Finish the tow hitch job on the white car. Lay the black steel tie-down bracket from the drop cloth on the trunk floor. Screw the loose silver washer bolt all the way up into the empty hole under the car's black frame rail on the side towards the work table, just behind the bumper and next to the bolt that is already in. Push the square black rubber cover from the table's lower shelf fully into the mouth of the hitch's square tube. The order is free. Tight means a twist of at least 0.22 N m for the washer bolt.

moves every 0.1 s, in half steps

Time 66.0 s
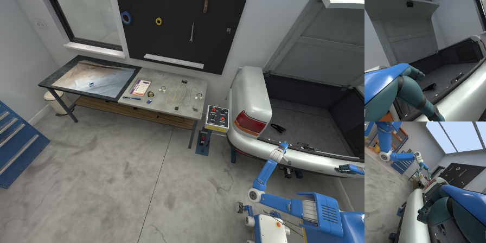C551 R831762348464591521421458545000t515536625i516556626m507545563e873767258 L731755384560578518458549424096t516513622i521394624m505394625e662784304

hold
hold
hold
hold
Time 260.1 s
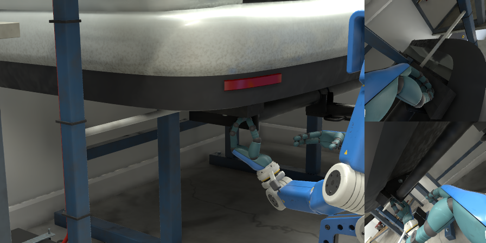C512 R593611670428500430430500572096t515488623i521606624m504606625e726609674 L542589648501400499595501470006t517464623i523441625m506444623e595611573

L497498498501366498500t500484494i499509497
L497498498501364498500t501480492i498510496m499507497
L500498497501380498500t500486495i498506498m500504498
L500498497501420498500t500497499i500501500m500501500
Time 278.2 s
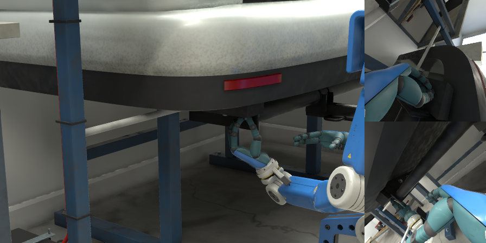C512 R593611670428500430430500572096t515488623i521606624m504606625e726609674 L542588648499400500600499504006t516464623i524442624m506445623e597614579

L497496500498364499500
L497498500498382499500i498508497
L498498499501428498500t500481492
L498498499501470498500
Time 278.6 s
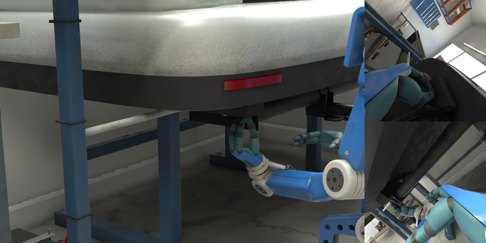C512 R593611670428499430430500572096t515488623i521606624m504606625e726609674 L542588648499400500578499563005t518464623i523442624m506446623e600615601

hold
Lt498483493
hold
hold
hold
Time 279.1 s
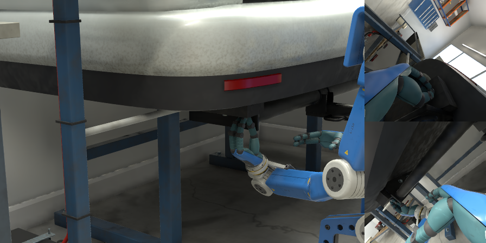C512 R593611670428500430430500572096t515488623i521606624m504606625e726609674 L542588648499400500577499564005t518464623i523442625m506446623e600615602

Lt497483493m500503498
hold
Lt498488496i499506498m500502499
L497498498500498503500t500497499i500502500m500501500
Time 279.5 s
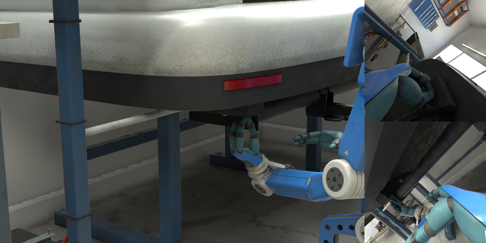C512 R593611670428500430430500572096t515488623i521606624m504606625e726609674 L542588648499400500577499564006t517464623i523441625m506445623e600615602

L498498496499508504500t500501500i500499500m500499500
L498498496499550504500t500503500i500497500m500497500
L498496496500598503500
L500498497502626501500
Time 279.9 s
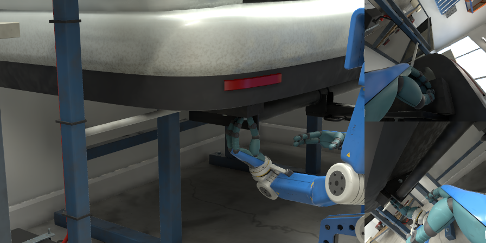C512 R593611670428500430430500572096t515488623i521606624m504606625e726609674 L541588648501400500595501531013t517469624i524439625m506443623e600615594

L501498498500634500500i500501500
L503498500499638502500t501498499i500501500
L503498500499636502500t498501501i500503501m500499502e409434375
L503498500499636502500t499495499i500501499m500500501
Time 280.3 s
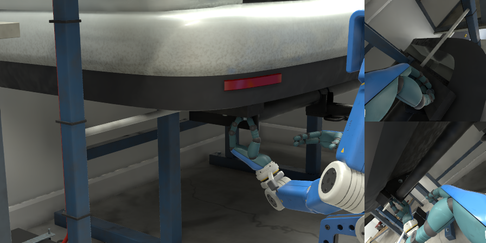C512 R593611670428500430430500572096t515488623i521606624m504606625e726609674 L542589648501400499584501446013t516469624i524440625m506441625e590609569

L501496498499624502500t500485496i499506498m500506498
L501496498497584500500t502475491i498511496m500511495
L498498499500530500500
L500498500500460500500m499510495
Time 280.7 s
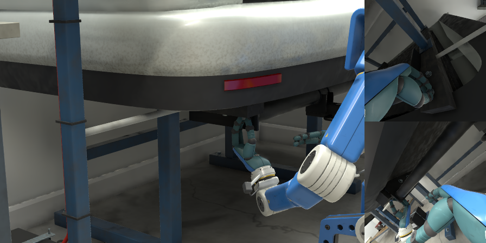C512 R593611670428500430430500572096t515488623i521606624m504606625e726609674 L542589648500400500552500415007t515465623i523443624m507443624e576597560

L499496502502404501500
L499496502500370500500
L497496500501364498500t503480492m500508496
L498496499501364498500t502481493i499508497m500506498
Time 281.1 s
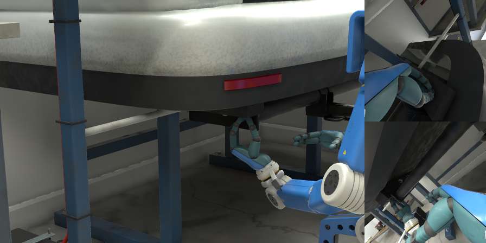C512 R593611670428500430430500572096t515488623i521606624m504606625e726609674 L542588648501400500597501476006t517465623i523442625m506445624e592610571

L498496499501362498500t501482493m500505498
L497496498501364498500t500483494i499507497m500504498
L498498499501374498500t500488496i499505498m500502498
L498498499501414498500t500496499i500501500m500501500
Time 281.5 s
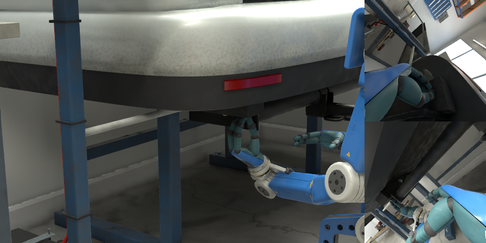C512 R593611670428500430430500572096t515488623i521606624m504606625e726609674 L542588648501400500582501557007t517465624i524442625m506445623e600615597

L498498499501468498500t500501500i500499500m500498500
L500496497502540501500t499503500i500497500m500496500e495502456
L500496497502596501500t499503500i500497500m500496500
L501498498499626502500
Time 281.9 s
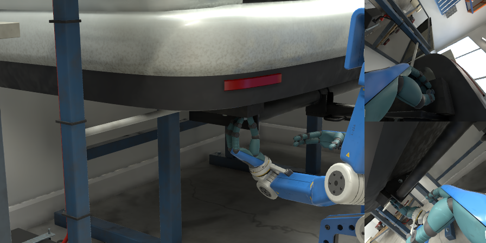C512 R593611670428499430430500572096t515488623i521606624m504606625e726609674 L541588648501400499595500530015t516470624i524439625m506442624e600615594

L503498500500634500500
L503498500499636502500t500499499
L503498500499636502500t499495500i500503500m501500501
L501498498499634502500t498496501
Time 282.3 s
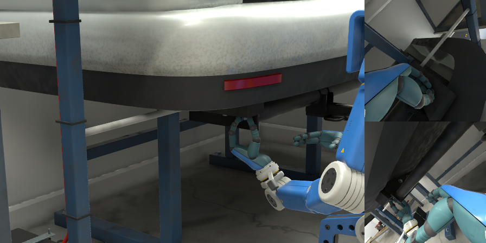C512 R593611670428500430430500572096t515488623i521606624m504606625e726609674 L542589648501400499584501446012t516467624i524440625m506441624e590609569

L501496498499624502500
L500496497498584499500t500498499i500499500
L500496500499532502500t502491496i499503499m499503498
L502496501502460501500t502485494i499506498m499507497
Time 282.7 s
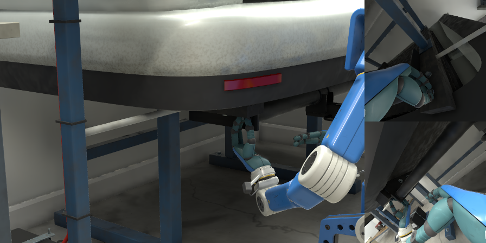C512 R593611670428500430430500572096t515488623i521606624m504606625e726609674 L542588648500400500552500415009t516465624i523442624m506442624e577598559

L502496501502404501500t502482493i499508497m499509496
L502498501501372498500t501480492i499508497m500510496e598580576
L499498502498364499500t500480492
L499498502500362497500t499479492i498510497m499510496
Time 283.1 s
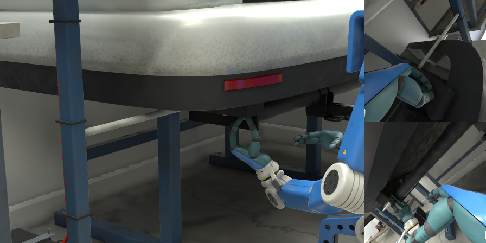C512 R593611670428500430430500572096t515488623i521606624m504606625e726609674 L542588648501400500597501476006t517465623i524443624m507443624e592610571

L497498500501362498500t499481493i498508497m499509496
L497498500501362498500t499478492i498508497m499509496
L499498502501374498500t499485495i499505498m500506497
L499498502501412498500t500495499i500501500m500501500
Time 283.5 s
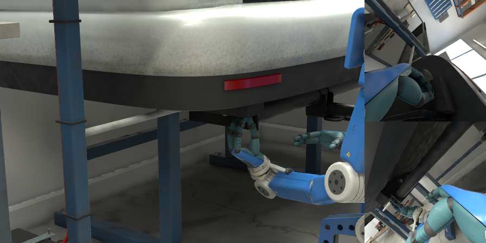C512 R593611670428500430430500572096t515488623i521606624m504606625e726609674 L542588648501400500583501556006t517465624i524444624m506444624e600615597

L499498502501468498500t500501499i500498500m500498500
L498498499501538498500t499503500i500496500m500496500
L498496499500594500500
L501498498500626500500t499501500e480494363
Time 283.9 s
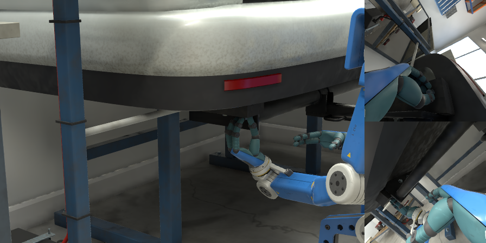C512 R593611670428500430430500572096t515488623i521606624m504606625e726609674 L541588648501400499595501530014t517469624i524440624m506440624e601615594

L503498500499634502500
L503498500499634502500
L501498498499634502500t498498500i500500501m501499501
L501498498497634500500t499494499i499500500m500501500
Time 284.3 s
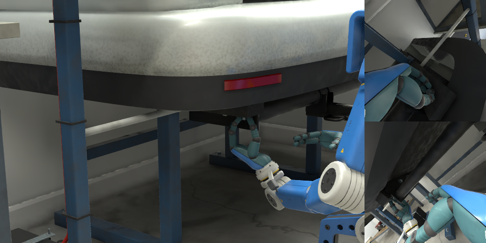C512 R593611670428500430430500572096t515488623i521606624m504606625e726609674 L542588648501400499584501446014t516468624i524440625m506439625e590609569

L501498498497624500500t500485496i499505499m500506498
L501496498499584502500t502477491i498510496m499511495
L498496499500530500500t503478491i499510496
L499498502502460501500t504478491i498511496
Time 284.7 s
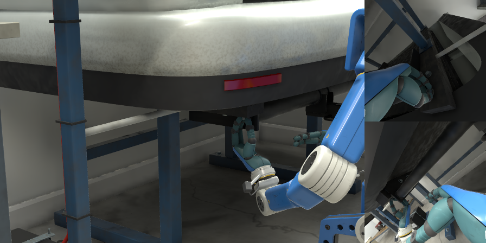C512 R593611670428500430430500572096t515488623i521606624m504606625e726609674 L542588648500400500552500415006t514463623i524442624m506444623e577598559

L499498502502404501500i498510497
L499498502503372500500i498509497m500507497
L497496500501362498500
L497496500501360498500
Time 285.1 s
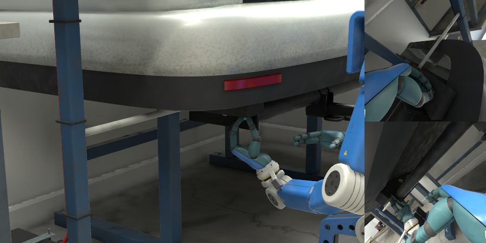C512 R593611670428500430430500572096t515488623i521606624m504606625e726609674 L542588648501400500597501475005t516464623i523443624m505445623e593610571

L496496499501360498500t502480492m500505498e556538642
L496496499501360498500
L496498499502372497500t502481492i499507497m500504498
L498498499502414497500t501482493m500503499
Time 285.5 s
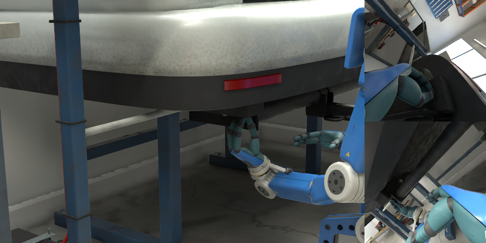C512 R593611670428499430430500572096t515488623i521606624m504606625e726609675 L542588648501400500584501555005t516464623i524443624m505446623e600615596

Lt501483494i499506498m500502499
hold
hold
Lt500484494m501501500
hold
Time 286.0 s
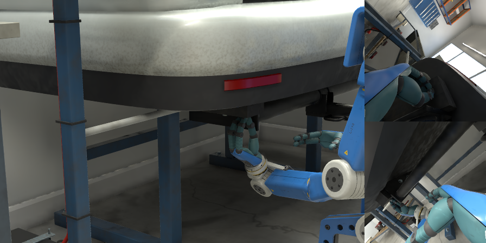C512 R593611670428499430430500572096t515488623i521606624m504606625e726609675 L542588648501400500579501562005t516464623i524442624m506445623e600615601

hold
Lt500486495i498506498
Lm500501499
L500498497501496498500t500491497i499504499m500501500
L500498497501492498500t500498499i500501499m500501500
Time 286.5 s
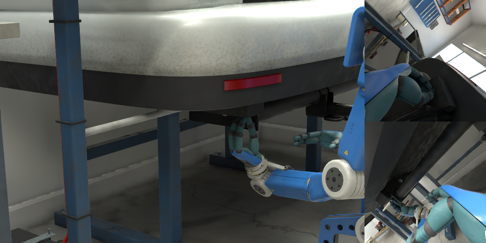C512 R593611670428500430430500572096t515488623i521606624m504606625e726609675 L542588648501400500578501562006t516465624i524442625m506445624e600615601

L498498496501502496500t500501500i501499500m500499500
L500498497500548497500t500503500i500496500m500496500
L500498497501596498500
L502498497503624500500i500498500
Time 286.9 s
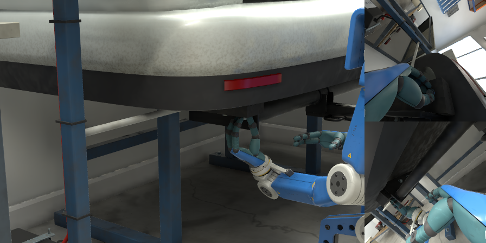C512 R593611670428500430430500572096t515488623i521606624m504606625e726609675 L541588648500400500596500529014t516469624i524439625m506441624e601615593

L503498500501632498500i500501500e458474359
L504500498500634500500i500501500
L502500497500634500500t499501501i500502501m500500502
L501498498502634501500t499500500i500498500m500498501
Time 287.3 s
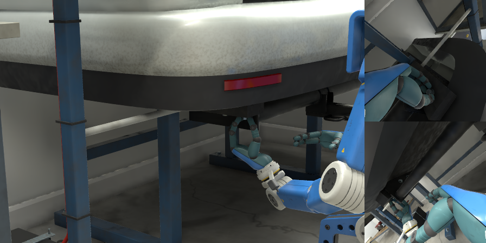C512 R593611670428500430430500572096t515488623i521606624m504606625e726609675 L542588648499400499584500445014t516469624i524440625m506441625e590608568

L501498498500620500500t500489497i499503499m500503499
L500496497499580502500t502478493i498509497m500509496
L500498497500524500500t503476491i498512496m499511495
L499498502502452501500i499509497
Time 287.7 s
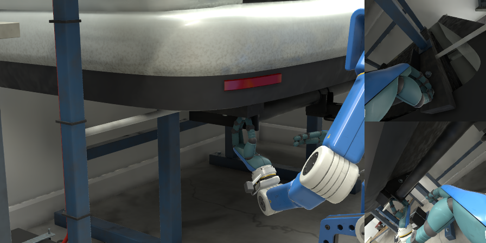C512 R593611670428500430430500572096t515488623i521606624m504606625e726609675 L542588648499400500554500416007t514464623i523442624m506443624e578598559

L499498502500400500500i499509497
L497498500500370500500t504478491
L497498500498364499500t502478491i498510496m500507497
L496498499500362497500
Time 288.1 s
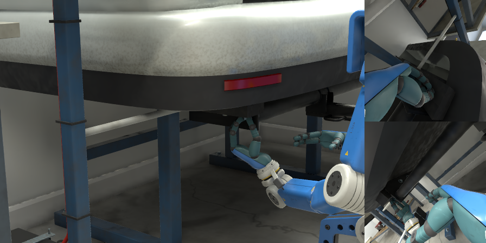C512 R593611670428500430430500572096t515488623i521606624m504606625e726609675 L542588648501400500598500480005t517464623i524442624m505446623e594611572

L496498499500362497500e553536639
L497498498501362498500t499480492m501504498
L497498498501378498500t499486495i499507498m500502499
L497498498502418497500t499497499i500501500m500500499
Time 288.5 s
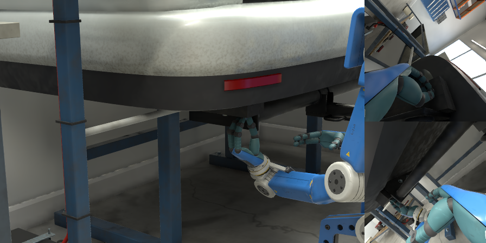C512 R593611670428500430430500572096t515488623i521606624m504606625e726609675 L542588648500400500582500558005t519464623i524442625m505447623e600615598

L498498496501474498500t499501500i500498500m500498500
L498498496501544498500t499503500i500497500m500496501
L500498497502598501500m500496501
L501498498503628500500i500499500
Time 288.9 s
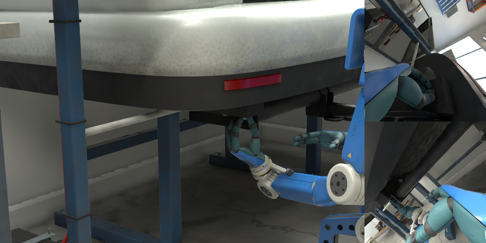C512 R593611670428499430430500572096t515488623i521606624m504606625e726609675 L541588648500400500596500530013t518469624i524439625m505443623e601616594

L503498500502634501500i500501500
L504498498500636500500
L502500497500636500500t497501501i500502501m501499502e410434373
L502498497500636500500t498498500i500499500m501498501
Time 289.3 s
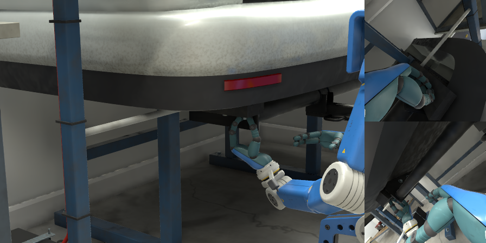C512 R593611670428500430430500572096t515488623i521606624m504606625e726609675 L542588648499400499584500445013t516469624i524440625m506442624e591609569

L501498498500622500500t499487497i499504499m500504499
L501496498499578502500t502477492i498510497m500509496
L498498499499522502500t502476490i498511496m499510495
L499498502500452500500t503477491m499510496
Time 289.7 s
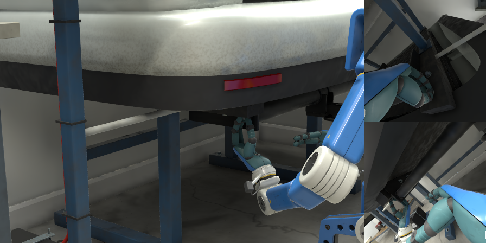C512 R593611670428500430430500572096t515488623i521606624m504606625e726609675 L542588648500400500555500416006t514464623i523442625m506444624e577598559

L499498502500400500500i499511496
L499498502501372498500
L497498500498364499500t502479492i499510497m501506497
L497498500500364497500t500482493i498508497m501504498
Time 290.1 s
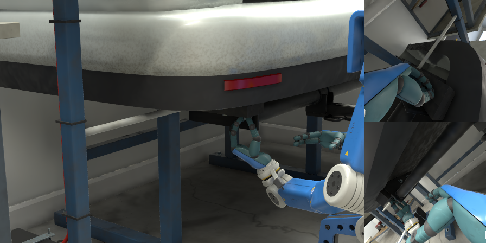C512 R593611670428500430430500572096t515488623i521606624m504606625e726609675 L542588648500400500598500480004t519463624i524442625m505447623e594611572

L496498499500362497500t497486495i498506498m501502499
L495498496501364498500t496490496i498504498m501500500
L497498498501376498500t497494498i499503499
L497498498501416498500t499498500i500501500m499500500
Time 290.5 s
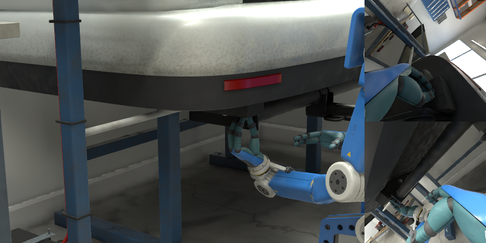C512 R593611670428500430430500572096t515488623i521606624m504606625e726609675 L542588648500400500581500558006t519465624i524442625m506447623e601615598

L500498497501474498500t500501500i501498500m500498500
L500498497501546498500t500502500i500496500m500496500e501504448
L500498497503598500500t500502499i500496500m500495500
L502498497502626501500i500498500m500497500
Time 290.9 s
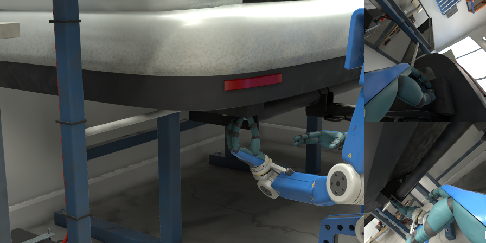C512 R593611670428499430430500572096t515488623i521606624m504606625e726609675 L541588648500400499595500530014t519469624i524438625m506443623e601615594

L502498497502634501500
L504498498500636500500
L503498500500636500500t496497501i500503501m501499502
L503498500499636502500
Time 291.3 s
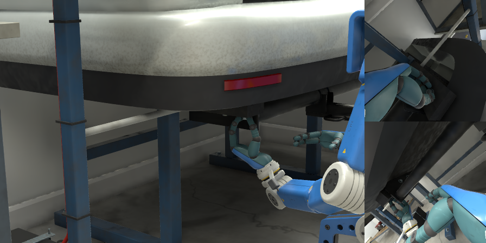C512 R593611670428500430430500572096t515488623i521606624m504606625e726609675 L542588648499400499584500446012t517467624i524439626m506441624e591609569

L501498498499622502500m500497501
L498496499500580500500t500495498i499503498m500501499
L500496500500522500500t502487495i498506497m499506497
L500496500500452500500t503481492i498508496m499509496
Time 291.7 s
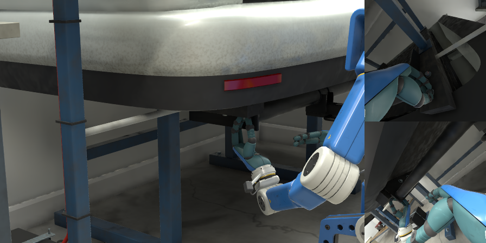C512 R593611670428500430430500572096t515488623i521606624m504606625e726609675 L542588648499400500554500416008t514465624i523442624m506443624e578598559

L502498501500400500500t503479492i498509497m499508497
L499498502500370500500t503478491i498510496m500507497e598580583
L499498502498366499500i498511496
L497498500500364497500t500478491i498512495m500506497
